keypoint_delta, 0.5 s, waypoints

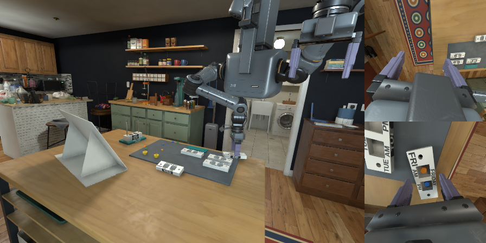R 337 387 931, 3 100 0, 4 0 100, 64. L 336 -38 432, 0 100 0, -73 0 69, 94. Base. Camera 432, 1 23 97, 100 -5 0

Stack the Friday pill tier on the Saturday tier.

R500514500491501501491501501 L500500500 B500500500
